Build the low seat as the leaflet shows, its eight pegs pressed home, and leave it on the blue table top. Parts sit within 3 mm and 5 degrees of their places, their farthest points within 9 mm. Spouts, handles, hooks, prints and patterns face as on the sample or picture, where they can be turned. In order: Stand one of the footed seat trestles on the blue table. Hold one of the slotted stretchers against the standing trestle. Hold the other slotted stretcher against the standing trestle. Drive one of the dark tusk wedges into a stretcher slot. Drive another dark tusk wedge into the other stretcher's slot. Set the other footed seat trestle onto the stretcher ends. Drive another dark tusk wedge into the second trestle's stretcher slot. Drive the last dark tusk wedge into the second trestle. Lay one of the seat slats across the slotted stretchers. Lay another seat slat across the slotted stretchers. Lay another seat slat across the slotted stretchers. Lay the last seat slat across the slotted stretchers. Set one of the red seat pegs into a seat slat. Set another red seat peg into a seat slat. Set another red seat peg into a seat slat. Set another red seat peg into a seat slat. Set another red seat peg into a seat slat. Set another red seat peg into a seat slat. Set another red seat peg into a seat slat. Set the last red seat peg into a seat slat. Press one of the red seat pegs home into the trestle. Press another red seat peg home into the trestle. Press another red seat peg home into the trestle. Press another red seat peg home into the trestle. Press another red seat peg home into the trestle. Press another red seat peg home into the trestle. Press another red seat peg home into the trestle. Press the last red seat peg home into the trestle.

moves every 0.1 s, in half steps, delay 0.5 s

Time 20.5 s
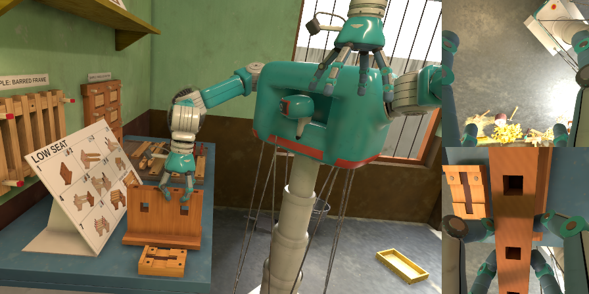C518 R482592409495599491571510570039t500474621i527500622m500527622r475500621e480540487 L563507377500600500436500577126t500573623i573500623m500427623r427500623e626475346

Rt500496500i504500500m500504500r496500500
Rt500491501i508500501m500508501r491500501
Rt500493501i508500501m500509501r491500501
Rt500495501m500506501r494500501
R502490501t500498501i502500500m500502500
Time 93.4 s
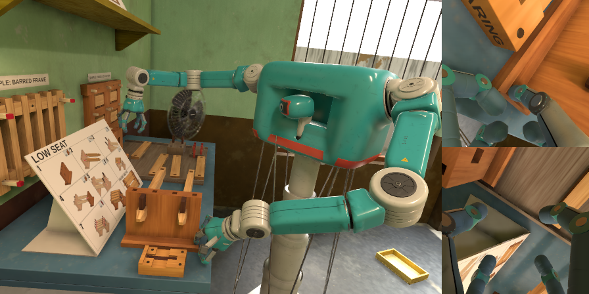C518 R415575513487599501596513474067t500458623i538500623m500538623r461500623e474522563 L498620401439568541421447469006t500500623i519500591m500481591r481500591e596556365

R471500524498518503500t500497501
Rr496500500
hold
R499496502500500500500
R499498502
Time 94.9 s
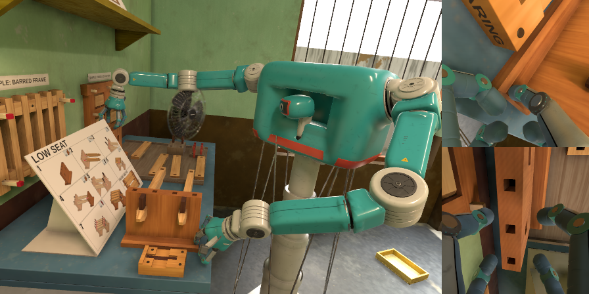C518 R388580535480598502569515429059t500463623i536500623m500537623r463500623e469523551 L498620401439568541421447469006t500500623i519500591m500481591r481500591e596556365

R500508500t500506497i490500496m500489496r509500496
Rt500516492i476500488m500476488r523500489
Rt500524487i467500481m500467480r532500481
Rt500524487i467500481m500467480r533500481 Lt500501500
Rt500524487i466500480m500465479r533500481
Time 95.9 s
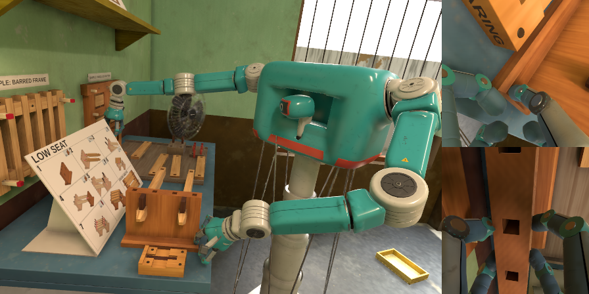C518 R385591539480598501569515430039t500474622i527500623m500527623r474500622e467527540 L498621401439568541421447469006t500501623i519500591m500481591r481500591e596556365

R543414499
R565418498500498500500e539468588
R582434490504482498500e540468579
R588454477510462495500e534460562 Lt500502501
R594472463513444491500
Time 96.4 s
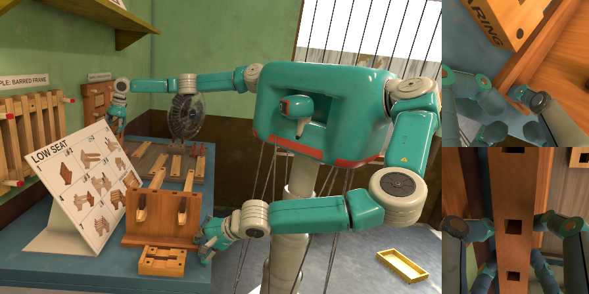C518 R389586539480598501569515429038t500475622i527500623m500527623r474500622e470527551 L498620401439568541421447469006t500500623i519500591m500481591r481500591e596556365

R597486455514432490500
R592496447514432490500
R589502441512436489500
R590506436510438488500 Lt500501500
R589508438509442489500
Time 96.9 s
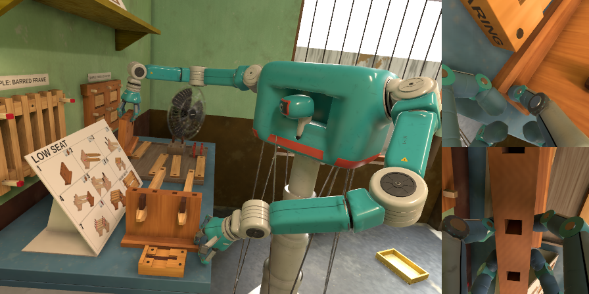C518 R408570536482598502581516444038t500475622i527500623m500527623r474500621e479517571 L498620401439568541421447469005t500500623i519500591m500481591r481500591e596556365

R588512442508440491500t500522489i465500478m501465478r531501483
R588512451507436488500
R590510455507432485500m501465478
R591510453506434487500m501465478r531501483
R585508445505444489500i465501478m501465478r531501483
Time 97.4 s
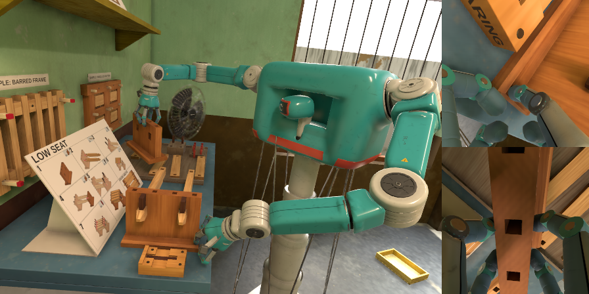C518 R433571520491599504600509503038t500475622i527500623m500527623r474500621e482512576 L498620401439568541421447469006t500500623i519500591m500481591r481500591e596556365

R573502437504458490500i465501478m501465478r531501483
R557496436502476494500i465501478m502465477r531501483
R538492444i465501478m502465477r531501483
R521492466i465501478m502465477r531501483
Ri465501478m502465477r531501483
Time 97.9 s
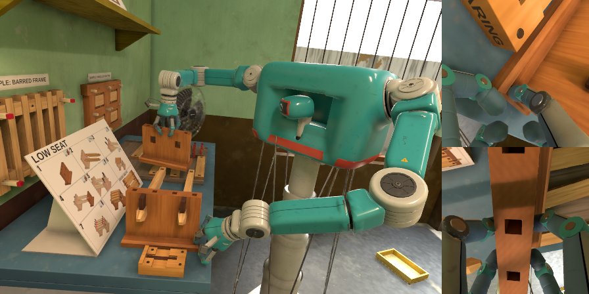C518 R458575506498600507580497559038t500475622i527500623m500527623r474500621e480517573 L498621401439568541421447469006t500500623i519500591m500481591r481500591e596556365

Ri465501478m502465477r531501483 Lt500501501
R499494502i465501478m502465477r531501483
R500496500497500501500i465501478m502465477r531501483
R504510498484500499500i465501478m502465477r531501483
R507526497471500501500i465501478m502465477r531501484
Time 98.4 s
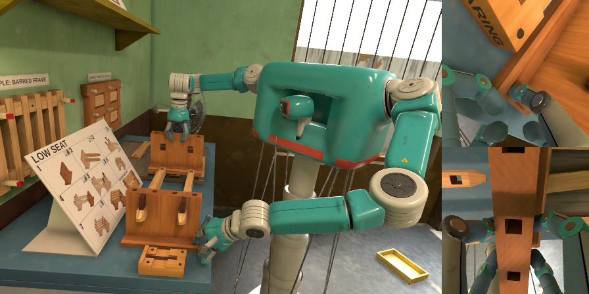C518 R469575493501600508570494571038t500475622i527500623m500527623r474500621e474526561 L498621401439568541421447469006t500500623i519500591m500481591r481500591e596556365

R511538493476500501500i465501478m502465477r531501484
R516542486487498501500i465501478m502465477r531501484
R514538485i465501478m502465477r531501484
R509534489i465501478m502465477r531501484
R505534496i465501478m502465477r531501484
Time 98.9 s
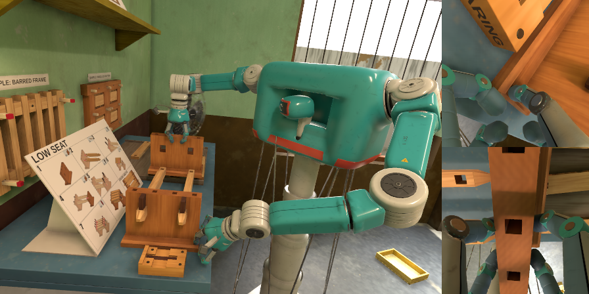C518 R469578492501600500570499571038t500475622i527500623m500527623r474500621e476526564 L498620401439568541421447469006t500500623i519500591m500481591r481500591e596556365

R501530498i465501478m502465477r531501484
R500516500i465501478m502465477r531501484
Ri465501478m502465477r531501484
Ri465501477m502465477r531501484
Ri465501477m503465477r531501484
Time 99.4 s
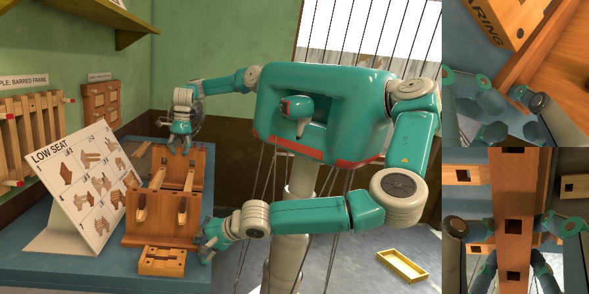C518 R472589489500600491570506571038t500475622i527500623m500527623r474500622e479532567 L498620401439568541421447469006t500500623i519500591m500481591r481500591e596556365

R501494498i465501477m503465477r531501484
R501496491500502500500i465501477m503465477r531501484
R503496483i465501477m503465477r531501484
R502494478i465501477m503465476r531501484
R501494477i465501477m503465476r531501484
R501494477i465501477m503465476r530501484
R502494478i465501477m503465476r530501484
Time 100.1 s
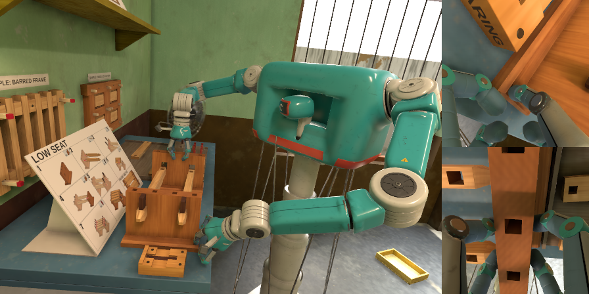C518 R472593489500600491570506571038t500475622i527500623m500527623r474500622e480535566 L498620401439568541421447469006t500500623i519500591m500481591r481500591e596556365

R503494473i465501477m503465477r530501484
R501494468i465501477m503465476r530501484
R504496464i465501477m503465477r530501484
R504496464i465501476m503465476r530501484
R504494464497502501500i465501477m503465477r530501484 Lt500501500
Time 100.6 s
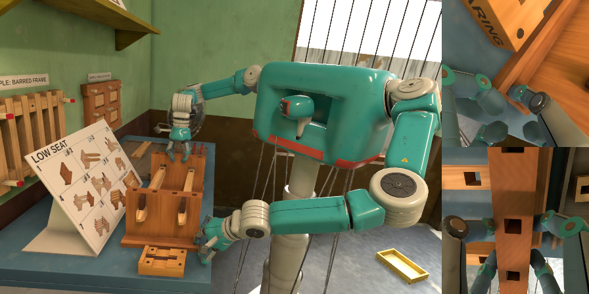C518 R472593484500600491570506571038t500474622i527500623m500527623r474500622e478538561 L498620401439568541421447469006t500500623i519500591m500481591r481500591e596556365

R504494464i465501476m503465476r530501484 Lt500500499
R505496463i465501476m503465476r530501484 Lt500499500
R502494466i465501476m503465476r530501484
R502494478i465501477m503465476r530501484 Lt500499500
Ri465501477m503465477r530501485
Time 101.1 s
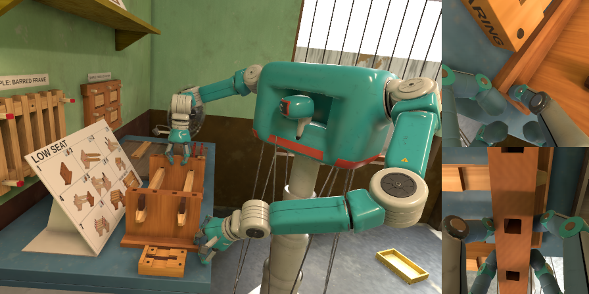C518 R473593475500600492570506571038t500475622i527500623m500526623r474500622e475542553 L498621401439568541421447469006t500500623i519500591m500481591r481500591e596556365

R501494498i465501477m503465477r530501485
Ri465501477m503465477r530501485
R502496497t500517493i472501484m502472484r523501490
Rt500506498i489500496m501489496r509500498
R501494498t500499500i501500500m500501500r499500500
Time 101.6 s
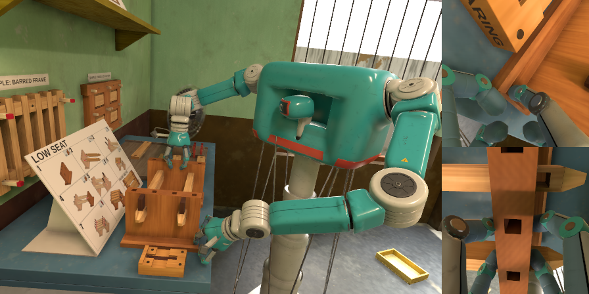C518 R473593467500600491571506570038t500474622i527500622m500527623r474500622e474544544 L498620400439568541421447469006t500500623i519500591m500481591r481500591e596556365

Rt500498500i502500500m500502500r498500500
Rt500497500i503500500m500503500r497500500
Rt500496500i503500500m500503500r496500500
R503494499t500491501i508500500m500508500r492500501
R503480499i508500500m500508500
R499464502i508500500m500508500r494500501
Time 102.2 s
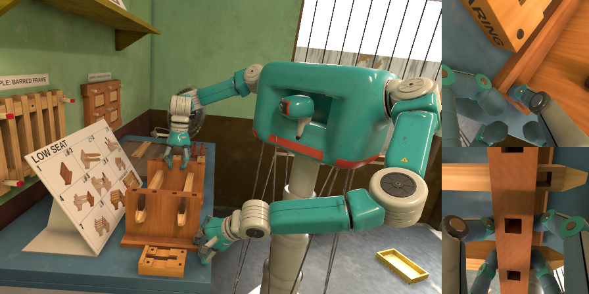C518 R473593467500600491571507571042t500473622i529500623m500528623r473500622e474544544 L498621400439568541421447469006t500500623i519500591m500481591r481500591e596556365

R485440502m500505499
R470424502i502500500m500501500
R461432502i499500500m500498500
R461448502i498500500
R476472501
R492490502i498500500
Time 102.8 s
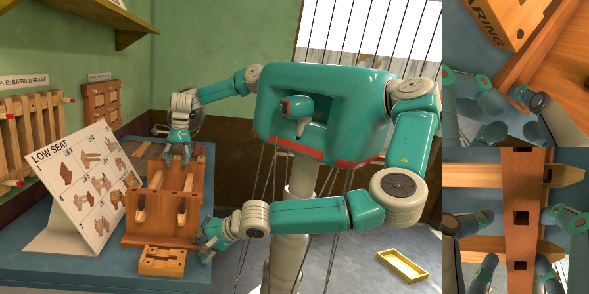C518 R473589467500600490571507570061t500464623i538500623m500538623r465500623e473543544 L498621400439568541421447469006t500500623i519500591m500481591r481500591e596556365

Rm500499500
hold
Rt500499500r499500500 Lt500499500
Rt500494501i508500501m500505501r491500501
Rt500483503i525500501m500516503r474500501
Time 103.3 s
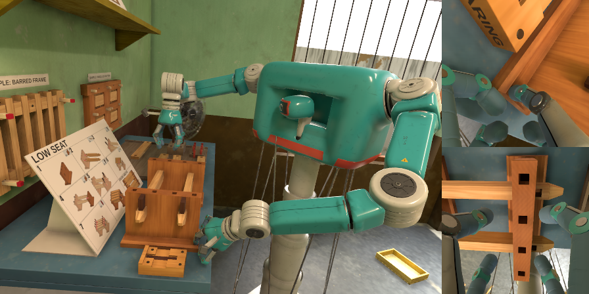C518 R465575467500600491571507570061t500463623i539500623m500538623r463500623e470534543 L498621400439568541421447469006t500500623i519500591m500481591r481500591e596556365

Rt500473502i545500494m500527502r455500494 Lt500499499
Rt500474500i545500489m500530499r450500484
Rt500479497r464500485
Rt500489497i516500491r483500490
Ri510500492r494500496
Ri508500494r496500497
R501496506t500504500m500497500 L502500501
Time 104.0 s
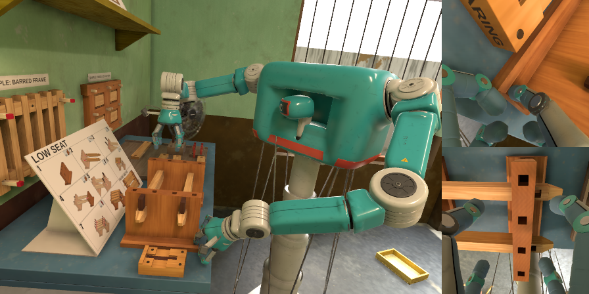C518 R465575467500600491571507570090t500448626i559500625m500551626r441500625e470534543 L498620400439568541421447469006t500500623i519500591m500481591r481500591e596556365

R500490533500504500500t500513500m500489499 L502492501
R498484563501510498500 L507482500
R498480589501514498500t500510500m500490499 L520472498t500499500
R500478602503516499500t500507500m500490500 L535472494t500500501
R501480607503518499500t500505500m500488500 L549472490
